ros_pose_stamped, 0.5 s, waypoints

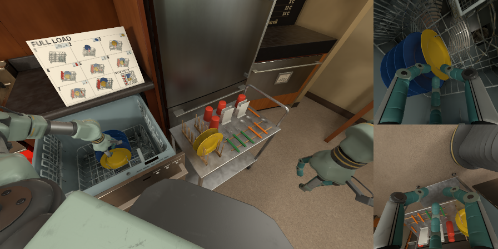R 402 -289 441, 0 0 -100, -1 100 0, 34, tips 0 -25 146, 22 12 146, -21 12 147. L 350 584 226, 13 14 -98, -64 -75 -20, 23, tips 0 20 146, 17 -10 147, -17 -10 147. Base. Head 20 48. Camera 99 28 919, 63 23 -74, 34 -94 0
right_pose: {position: {x: 0.4021, y: -0.2885, z: 0.4406}, orientation: {x: -0.003, y: 1.000, z: 0.001, w: 0.001}}
right_gripper: {position: 0.0337}
right_thumb: {thumb_x: 0.0000, thumb_y: -0.0252, thumb_z: 0.1464}
right_index: {index_x: 0.0216, index_y: 0.0124, index_z: 0.1464}
right_middle: {middle_x: -0.0213, middle_y: 0.0121, middle_z: 0.1469}
left_pose: {position: {x: 0.3505, y: 0.5836, z: 0.2255}, orientation: {x: -0.934, y: 0.344, z: -0.038, w: 0.091}}
left_gripper: {position: 0.0231}
left_thumb: {thumb_x: 0.0000, thumb_y: 0.0195, thumb_z: 0.1464}
left_index: {index_x: 0.0170, index_y: -0.0100, index_z: 0.1465}
left_middle: {middle_x: -0.0168, middle_y: -0.0098, middle_z: 0.1466}
base: {forward: 0.0000, left: 0.0000, turn_left: 0.000}
head: {pan: 0.349, tilt: 0.836}

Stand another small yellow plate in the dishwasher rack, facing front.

right_pose: {position: {x: 0.4018, y: -0.2889, z: 0.4407}, orientation: {x: -0.002, y: 1.000, z: 0.002, w: 0.001}}
right_gripper: {position: 0.0342}
right_thumb: {thumb_x: 0.0000, thumb_y: -0.0251, thumb_z: 0.1465}
right_index: {index_x: 0.0217, index_y: 0.0127, index_z: 0.1470}
right_middle: {middle_x: -0.0217, middle_y: 0.0122, middle_z: 0.1470}
left_pose: {position: {x: 0.3467, y: 0.5756, z: 0.3489}, orientation: {x: -0.934, y: 0.344, z: -0.038, w: 0.090}}
left_gripper: {position: 0.0235}
left_thumb: {thumb_x: 0.0000, thumb_y: 0.0197, thumb_z: 0.1465}
left_index: {index_x: 0.0171, index_y: -0.0102, index_z: 0.1469}
left_middle: {middle_x: -0.0164, middle_y: -0.0095, middle_z: 0.1465}
base: {forward: 0.0001, left: -0.0001, turn_left: 0.000}
